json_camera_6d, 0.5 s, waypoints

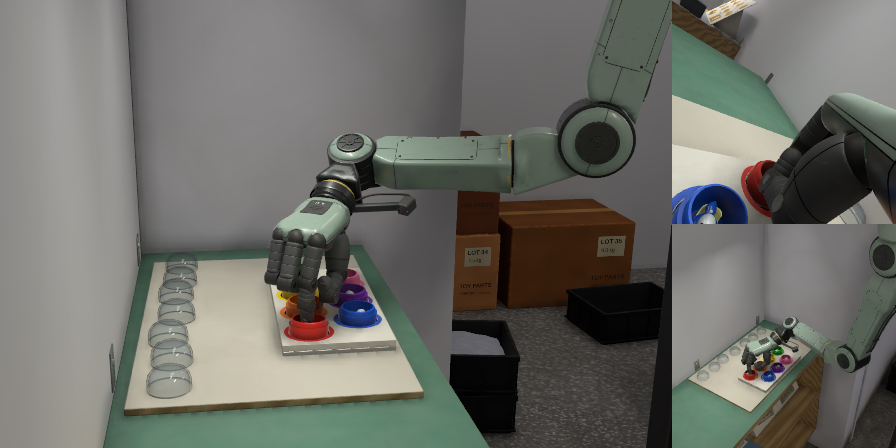R -40 116 1118, -17 98 -11, -36 -17 -92, 0, tips 37 51 99, 23 58 147, 8 53 90, -13 48 80. Base. Camera 464, 1 -96 -27
{"arm": {"position": [-0.040, 0.116, 1.118], "rotation": [0.917, 0.111, -0.384, -0.363, -0.168, -0.916], "gripper": 0.000, "thumb": [0.037, 0.051, 0.099], "index": [0.023, 0.058, 0.147], "middle": [0.008, 0.053, 0.090], "ring": [-0.013, 0.048, 0.080]}, "base": [0.000, 0.000, 0.000]}

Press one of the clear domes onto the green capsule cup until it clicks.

{"arm": {"position": [-0.039, 0.106, 1.114], "rotation": [0.917, 0.111, -0.383, -0.363, -0.168, -0.917], "gripper": 0.000, "thumb": [0.031, 0.052, 0.097], "index": [0.020, 0.059, 0.149], "middle": [0.008, 0.052, 0.090], "ring": [-0.013, 0.048, 0.080]}, "base": [0.000, 0.000, 0.000]}
